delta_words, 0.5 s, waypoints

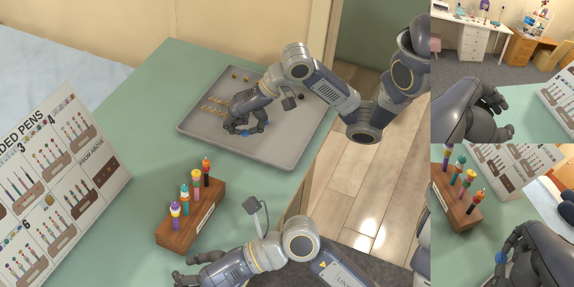R 71 987 1045, 0 100 0, -100 0 -4, 7, tips 18 31 107, 18 62 108, 6 44 66, -10 41 59, -21 40 53. L -59 952 629, -68 57 46, 56 0 83, 25, tips 15 -27 124, 21 -66 125, 4 -67 125, -12 -67 122, -27 -69 109. Base. Camera 1111, 0 70 72, 100 0 0

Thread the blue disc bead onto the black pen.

R left 71 up 45 near 70 ccw 4 close 7t500504499i500496499m500500500r500500500l500500500 L right 0 open 1t500500500i500499500m500500500r500500500l500500500 B500500500
